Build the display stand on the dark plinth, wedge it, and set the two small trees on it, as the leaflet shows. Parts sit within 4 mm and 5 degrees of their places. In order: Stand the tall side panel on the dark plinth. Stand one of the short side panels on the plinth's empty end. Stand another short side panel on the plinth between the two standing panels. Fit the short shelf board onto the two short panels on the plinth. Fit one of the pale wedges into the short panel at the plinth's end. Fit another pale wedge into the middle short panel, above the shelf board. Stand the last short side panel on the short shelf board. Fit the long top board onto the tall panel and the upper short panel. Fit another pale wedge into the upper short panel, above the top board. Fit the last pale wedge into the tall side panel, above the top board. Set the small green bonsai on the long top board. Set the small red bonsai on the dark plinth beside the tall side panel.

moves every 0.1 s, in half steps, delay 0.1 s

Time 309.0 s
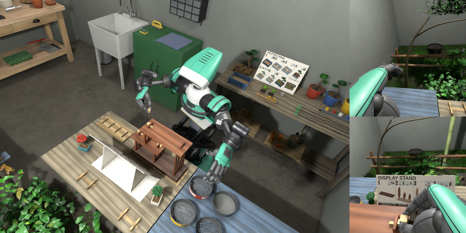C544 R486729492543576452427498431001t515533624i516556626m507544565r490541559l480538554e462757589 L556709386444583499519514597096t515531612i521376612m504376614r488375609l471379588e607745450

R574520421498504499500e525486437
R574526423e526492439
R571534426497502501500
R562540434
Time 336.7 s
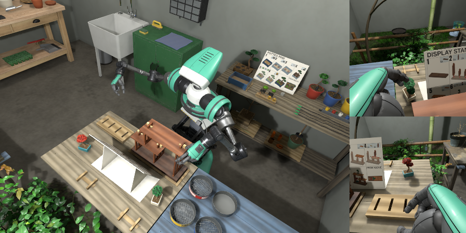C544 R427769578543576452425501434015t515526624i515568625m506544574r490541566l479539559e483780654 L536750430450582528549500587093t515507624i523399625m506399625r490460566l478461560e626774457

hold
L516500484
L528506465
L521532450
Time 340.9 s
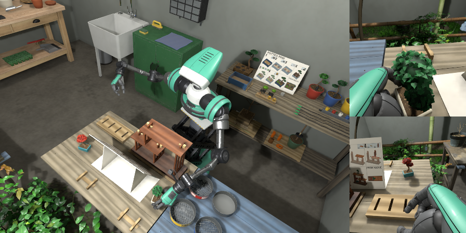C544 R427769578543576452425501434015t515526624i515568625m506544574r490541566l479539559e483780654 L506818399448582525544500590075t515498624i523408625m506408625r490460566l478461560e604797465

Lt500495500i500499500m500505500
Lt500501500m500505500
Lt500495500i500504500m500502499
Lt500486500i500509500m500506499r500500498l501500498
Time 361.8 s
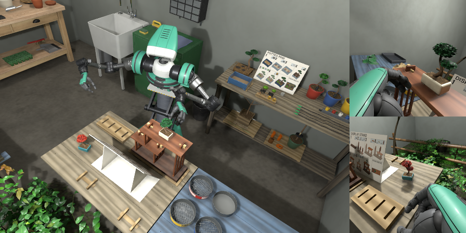C544 R375769583561576480468501405015t515526624i515568625m506544574r490541566l479539559e386780677 L526748492452557434438531572058t515490624i523416625m506417625r490460566l479461559e600774569

L600444478
L604448484
L602452491
L580460499e541452554
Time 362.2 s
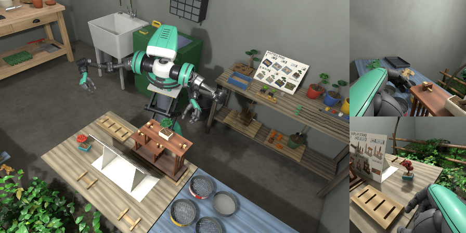C544 R375769583561576480468501405015t515526624i515568625m506544574r490541566l479539559e386780677 L547737487451557434438531572058t515490624i523416625m506417625r490460566l479461559e613763579

L558470504e510516520
L552480502
L552482500
L550482502
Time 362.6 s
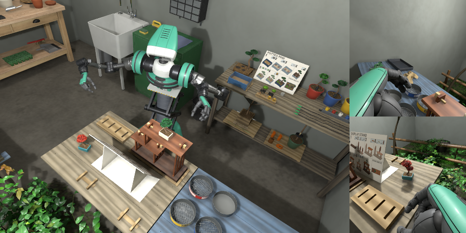C544 R375769583561576480468501405015t515526624i515568625m506544574r490541566l479539559e386780677 L560731488451557434438531572058t515490624i523416625m506417625r490460566l479461559e618762585

L534488505
L516494503
hold
hold
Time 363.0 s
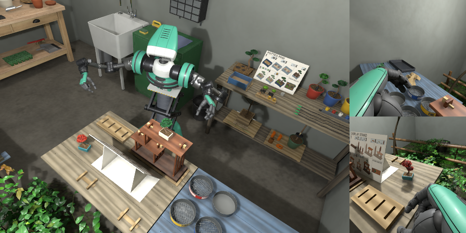C544 R375769583561576480468501405015t515526624i515568625m506544574r490541566l479539559e386780677 L566729489452557434438531572058t515490624i523416625m506417625r490460566l479461559e616768585

hold
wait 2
B500498502
B499494505
B499490508
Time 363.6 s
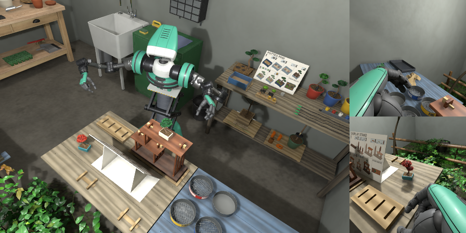C544 R375769583561577480468501405015t515526624i515568625m506544574r490541566l479539559e386780677 L566729489452557434438531572058t515490624i523416625m506417625r490460566l479461559e616767585

B499487511
B499484514
B498480518
B498476521
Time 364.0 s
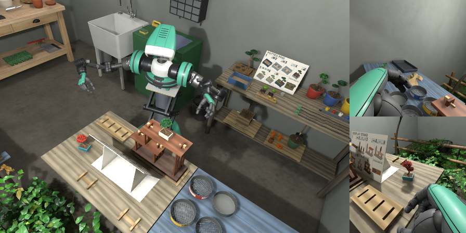C544 R373769581562577482471501404015t515526624i515568625m506544574r490541566l479539559e381780675 L566729493454557432436531570058t515490624i523416625m506417625r490460566l479461559e614767591

B498473524
B498469527
B498466530
B498463533
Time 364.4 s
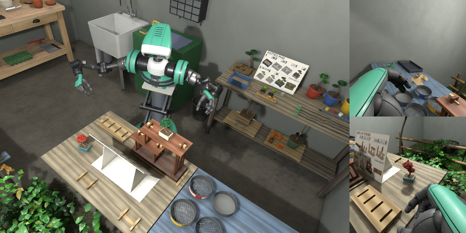C544 R369769577563577486477501403015t515526624i515568625m506544574r490541566l479539559e370780671 L567729501458557429431531566058t515490624i523416625m506417625r490460566l479461559e608767603

B497460535
B497457537
B497454540
B498452543
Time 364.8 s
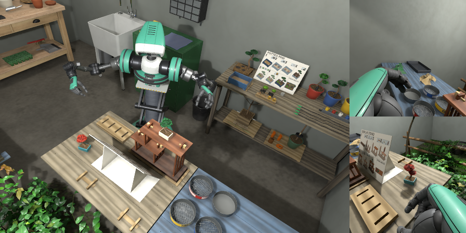C544 R363769570564577492487501401015t515526624i515568625m506544574r490541566l479539559e354780664 L567729514465557426425531559058t515490624i523416625m506417625r490460566l479461559e598767619

B497449545
B497447547
B497445549
B497443551
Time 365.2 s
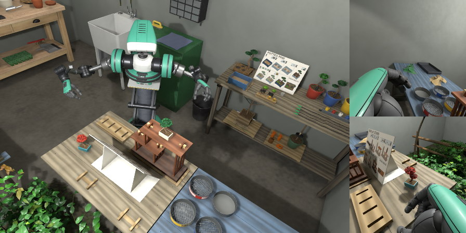C544 R356769560564577500500501400015t515526624i515568625m506544574r490541566l479539559e336780653 L566729531475557422418531549058t515490624i523416625m506417625r490460566l479461559e583767639

B497440552
B497438553
B497437555
B497436556
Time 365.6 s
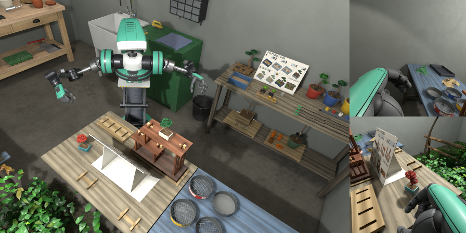C544 R349769549564577510514501401015t515526624i515568625m506544574r490541566l479539559e316780637 L561729550487557419412531536058t515490624i523416625m506417625r490460566l479461559e563767659

B497435557
B498434558
B498434559
B497433559
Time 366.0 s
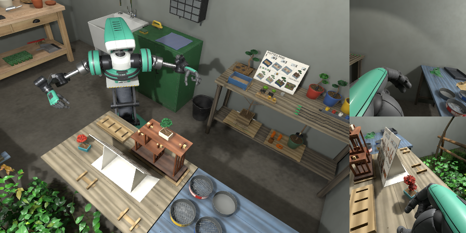C544 R344769534561577520530501405015t515526624i515568625m506544574r490541566l479539559e297780616 L553729570500557418407531522058t515490624i523416625m506417625r490460566l479461559e537767678

B497433559
B497432559
B497432560
B497432559
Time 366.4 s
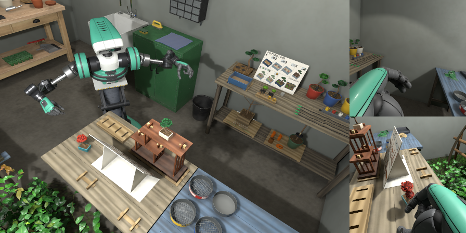C544 R341768519557577530546501411015t515526624i515568625m506544574r490541566l479539559e281780592 L542729589514557419405531506058t515490624i523416625m506417625r490460566l479461559e508767693

B497433559
B497434558
B497435558
B498436556
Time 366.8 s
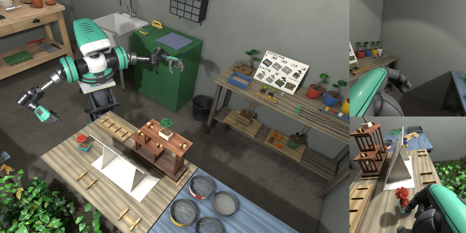C544 R341769503551576539560501420015t515526624i515568625m506544574r490541566l479539559e270780565 L527729606527557423406531490058t515490624i523416625m506417625r490460566l479461559e476767703

B497437555
L501500498 B497439554
B497441553
B497442551
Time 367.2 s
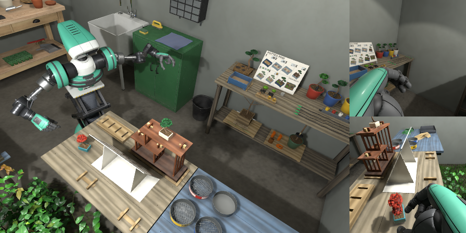C544 R344769488545576547572501430015t515526624i515568625m506544574r490541566l479539559e263780538 L511729619539557428408531475058t515490624i523416625m506417625r490460566l479461559e446767707

B497444549
B497446547
B497449545
B497451543
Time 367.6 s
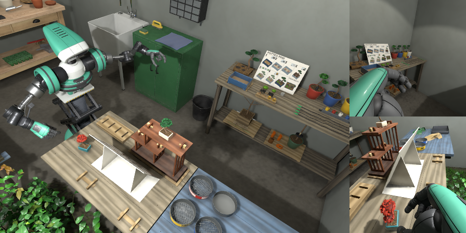C544 R348769476538576552581501441015t515526624i515568625m506544574r490541566l479539559e261780514 L495729629549557434413531462058t515490624i523416625m506417625r490460566l479461559e418767706

B498454540
B498457538
B497460535
B497462533
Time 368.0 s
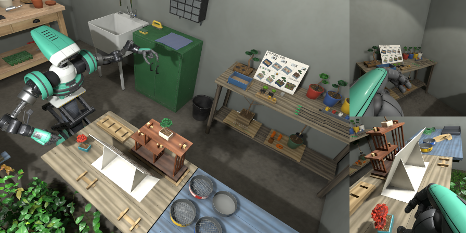C544 R352769466531576556587501451015t515526624i515568625m506544574r490541566l479539559e262780494 L481729635556557440418531452058t515490624i523416625m506417625r490460566l479461559e395767703

B498465530
B498469528
B498473525
B498476521
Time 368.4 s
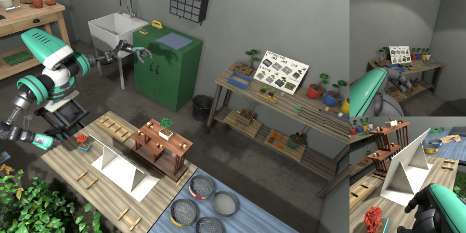C544 R356769458526576559591501459015t515526624i515568625m506544574r490541566l479539559e264780479 L469729638561557445422531445058t515490624i523416625m506417625r490460566l479461559e378767699

B498479518
B498483515
B499486512
B499490509
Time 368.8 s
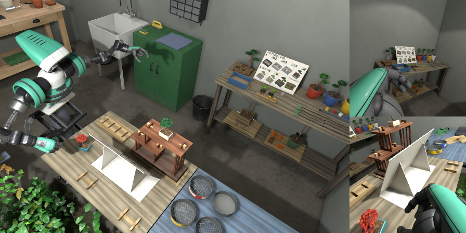C544 R359769454523576560593501464015t515526624i515568625m506544574r490541566l479539559e266780469 L462729640564557449425531441058t515490624i523416625m506417625r490460566l479461559e368767696

B500494506
hold
hold
hold
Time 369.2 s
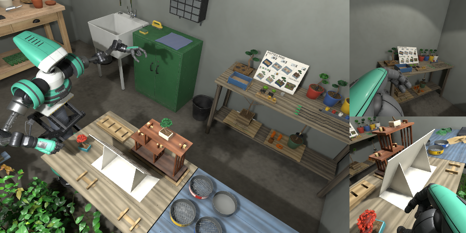C544 R361769453522576561594501466015t515526624i515568625m506544574r490541566l479539559e267780466 L460729640565557450426531440058t515490624i523416625m506417625r490460566l479461559e365767694

hold
hold
hold
Rt500496501i500505501m500500504
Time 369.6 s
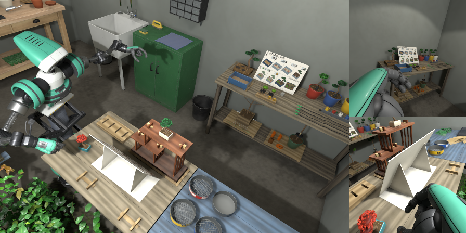C544 R361769453522576561594501465015t515526624i515568625m506544574r490541566l479539559e267780466 L460729641565557450426531440058t515490624i523416625m506417625r490460566l479461559e365767694

Rt499485502i500515502m499503521
Rt500472501i503528501m498525543
Rt500468498i506530498m498552545
Rt501476497i508521497m501558529
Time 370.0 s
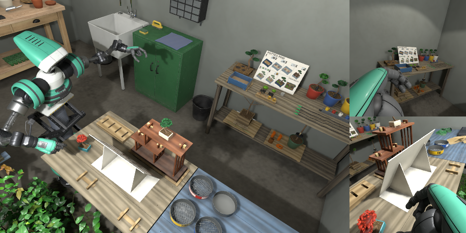C544 R361769453522576561594501465039t514512626i516584628m505547597r490541566l479539559e267780466 L460729641565557450426531440058t515490624i523416625m506417625r490460566l479461559e365767694

Ri506511497m502535508
Rm502518500
hold
R501504503t500502501i500498501m500497500
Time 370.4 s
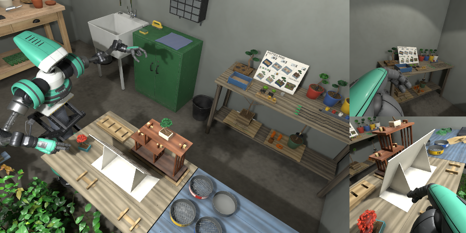C544 R361769453522576561594501465096t515488623i523604625m506602626r490541566l479539559e267780466 L460729641565557450426531440058t515490624i523416625m506417625r490460566l479461559e365767694

R505522510503498499500t500508501i500496500m500496499
R511546518507498498500m500496500
R517570527512496496500i500497500m500497500
R522586535515496494500t500509502i500498501m500495500r500500499
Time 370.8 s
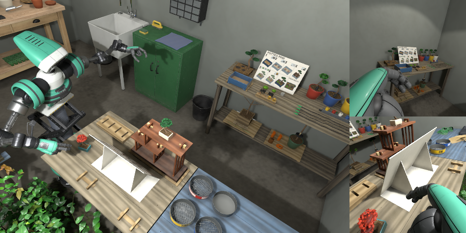C544 R362773455522575562594501466092t515493624i523599626m506601625r490541566l479539559e267783468 L460729641565557450426531440058t515490624i523416625m506417625r490460566l479461559e365767694

R523594539515496494500t500498500i500499500m500498500r500499500
R523594539515496494500t500501501i500498500m500498500
R522586537512496496500t500513502i500492500m500492500r500500498l500500498
R519578532512496496500t499499499i500501499m500501500r500501500l500500501
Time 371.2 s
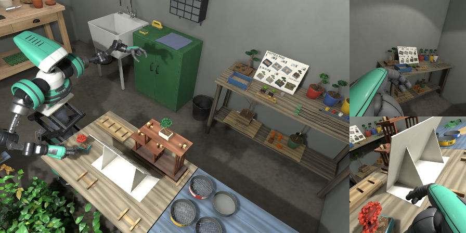C544 R367791462523567570595500469086t516497625i523597626m506598625r490540566l479539559e267795475 L460729641565557450426531440058t515490624i523416625m506417625r490460566l479461559e365767694

R515560524509498497500t500504500i500497500m500496500r500501499l500500499
R511546518507498498500t500491498i500505500m500505500r500500502l500500501
R505524510i500503500
hold
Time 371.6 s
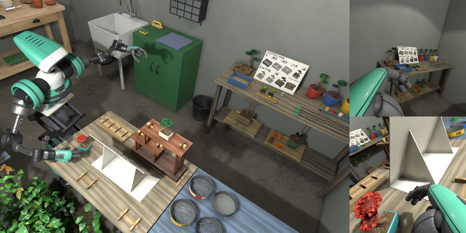C544 R370804468522562575596500471078t515501626i523594626m506594625r490541565l478539559e268801481 L460729641565557450426531440058t515490624i523416625m506417625r490460566l479461559e365767694

R500500500
hold
Rt500499500
hold
R503506509501502498500
R511518525499502497500
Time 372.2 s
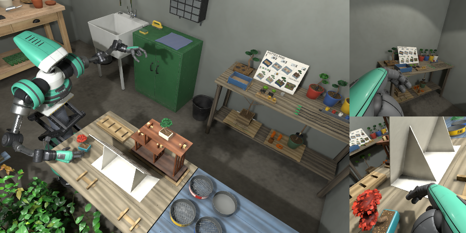C544 R370805468522562575596500471087t515496625i523598626m506598625r490540566l478539559e268802481 L460729641565557450426531440058t515490624i523416625m506417625r490460566l479461559e365767694

R517530539499504497500
R517534544
R515536543
R514534540
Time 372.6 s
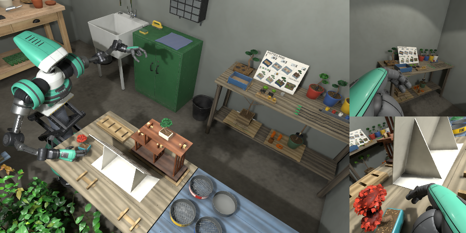C544 R373810475525562575595499469087t515495625i523598626m506598625r490540566l478539559e267805485 L460729641565557450426531440058t515490624i523416625m506417625r490460566l479461559e365767694

R512532540
R512528535
R510520527
R504510514
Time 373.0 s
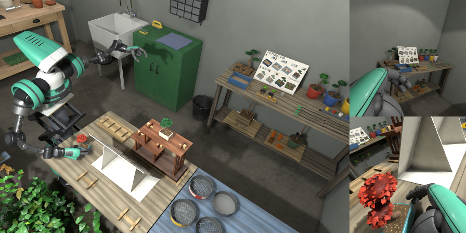C544 R376817483525562575595499469087t515495625i523598626m506598625r490540566l478539559e266808489 L460729641565557450426531440058t515490624i523416625m506417625r490460566l479461559e365767694

hold
hold
hold
Rt500504500i500496500m500495500
hold
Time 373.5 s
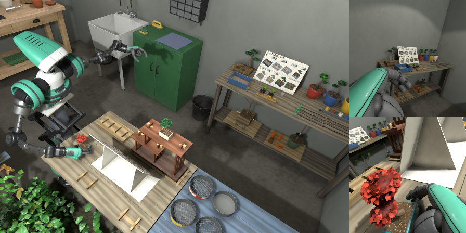C544 R376818485525562575595499469087t515495625i523598626m506598625r490540566l478539559e266809490 L460729641565557450426531440058t515490624i523416625m506417625r490460566l479461559e365767694

Ri500496500m500495500
Rt500503500i500496500m500495500
Rt500504500i500496500m500495500
Ri500496500m500495500
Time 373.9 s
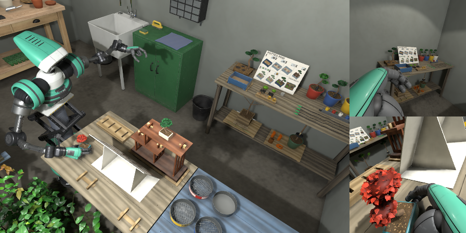C544 R376818484525562575595499469077t515500625i523592626m506592625r490540566l478539559e266809490 L460729641565557450426531440058t515490624i523416625m506417625r490460566l479461559e365767694

Rt500503500i500496500m500495500
Rt499500500i500496500m500495500
Rt500498500i500496500m501500500
Rt500502500i501500500m500499500
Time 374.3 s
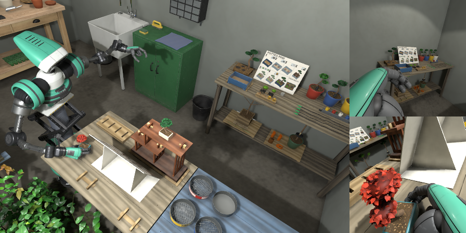C544 R376818484525562575595499469070t515502625i523587626m506587626r490540566l478539559e266809490 L460729641565557450426531440058t515490624i523416625m506417625r490460566l479461559e365767694

Rt500512500i500497500m500496499r500500498l501500499
Rt501521500i500494500m500491499r500500497l501500497
Rt501521499i499491500m500490498
Rt501521499i499490500m500488498r500500497l501500497
Ri499489500r500500497l501500498
Rl500500498
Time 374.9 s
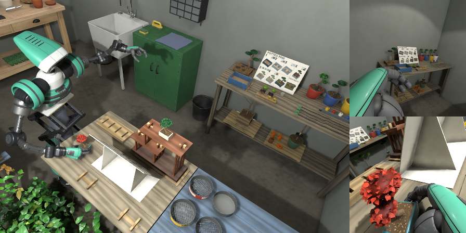C544 R376818484525562575595499469067t515505625i524587626m507587625r491540562l479539556e266809490 L460729641565557450426531440058t515490624i523416625m506417625r490460566l479461559e365767694

Rr499500497l500500498
hold
Rr500500497l500501498
R502500501
hold
Rr500501498l500501499
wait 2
Rl501499501
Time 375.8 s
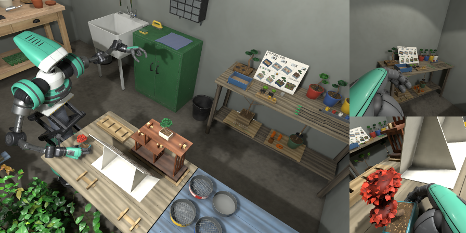C544 R377818485525562575595499469067t515504625i524586626m507586625r491541557l479539553e267809489 L460729641565557450426531440058t515490624i523416625m506417625r490460566l479461559e365767694

hold
hold
Rl501499501
hold
Rl501499501
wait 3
R499476502
R500450500
R500422500
R498412499
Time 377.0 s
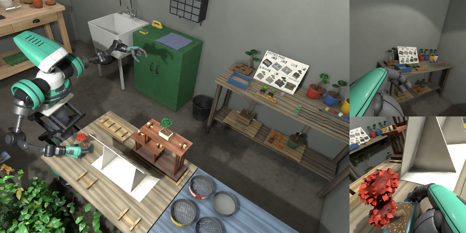C544 R377814485525562575595499469067t515504625i523586626m507586625r491541557l479539553e267808488 L461729641565557450426531440058t515490624i523416625m506417625r490460566l479461559e365767694

R500410500
R501420498500500500500
R501436498
R500452500
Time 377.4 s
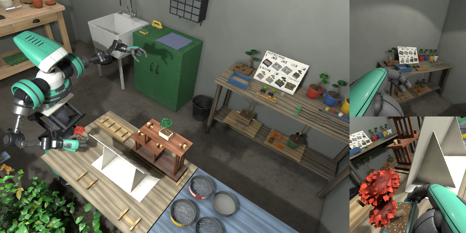C544 R377797485525562574595499469067t515504625i523586626m507586625r491541557l479539553e269803482 L460729641565557450426531440058t515490624i523416625m506417625r490460566l479461559e365767694

R500472500
hold
R498498499
hold
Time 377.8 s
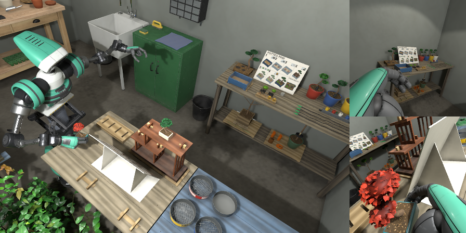C544 R377791485525562574595499469067t515504625i523586626m507586625r491541557l479539553e270801480 L460729641565557450426531440058t515490624i523416625m506417625r490460566l479461559e365767694

hold
B500503498
B501507495
B502513490
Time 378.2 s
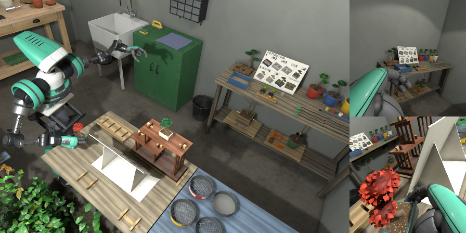C544 R376791485525562575595499469067t515504625i523586626m507586625r491541557l479539553e270801480 L461729640565557450426531440058t515490624i523416625m506417625r490460566l479461559e365767694

B503518486
B503523482
B504528478
B505533474
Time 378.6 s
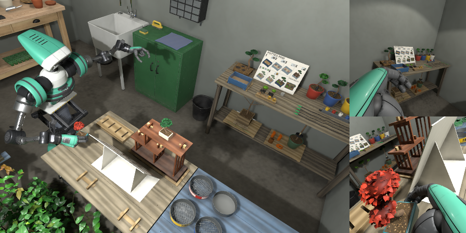C544 R376791488528562573594499465067t515504625i523586626m507586625r491541557l479539553e270801487 L467729640563557447424531443058t515490624i523416625m506417625r490460566l479461559e373767697

B506538470
B506542467
B507547464
B508551461
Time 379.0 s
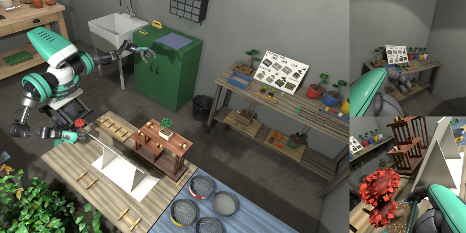C544 R375791494535562571590499457067t515504625i523586626m507586625r491541557l479539553e269801502 L479729638558557442419531450058t515490624i523416625m506417625r490460566l479461559e389767703

B509554457
B509557454
B510561452
B511564450
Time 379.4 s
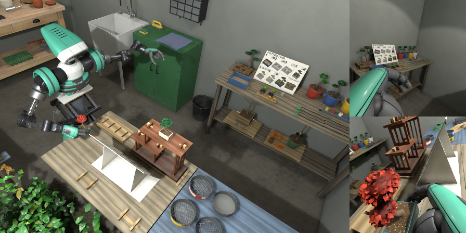C544 R376791504543562566584499446067t515504625i523586626m507586625r491541557l479539553e271801523 L496729633550557435414531460058t515490624i523416625m506417625r490460566l479461559e414767709

B512567448
B512569446
B512571444
B512572443
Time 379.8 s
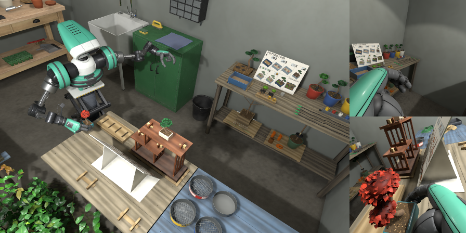C544 R378791515552562559575499434067t515504625i523586626m507586625r491541557l479539553e277801550 L517729626540557428409531474058t515490624i523416625m506417625r490460566l479461559e446767712

B513573442
B513573442
B513574442
B513574442
